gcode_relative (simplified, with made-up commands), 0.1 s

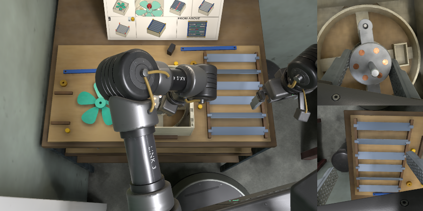R 355 -127 256, 0 0 -100, 0 100 0, 110. L 489 158 62, 21 31 -93, 83 -56 0, 59. Base. Camera 168 260 1045, 30 -9 -95, -25 -97 1

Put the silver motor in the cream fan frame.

T2 G91 G1 X0.0 Y-0.5 Z-4.0 A0.0 B0.0 C0.0 S49.6
